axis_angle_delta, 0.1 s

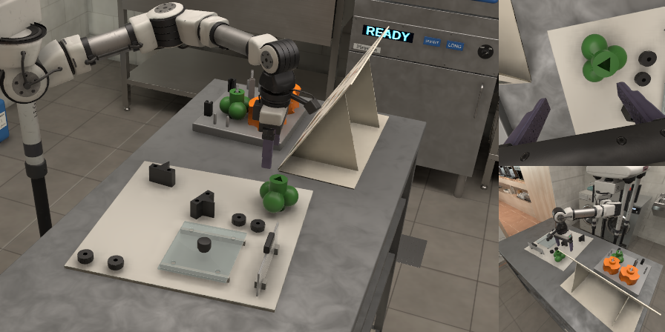R 822 82 1005, -1 0 -100, 17 -99 0, 96. Base. Camera 1216 -1181 1760, -28 81 -52, 93 36 5

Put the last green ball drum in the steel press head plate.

position: 2.3 -3.5 -0.9; rotation: 0.00 -0.19 -0.98 2.5
base: 0.0 0.0 0.0
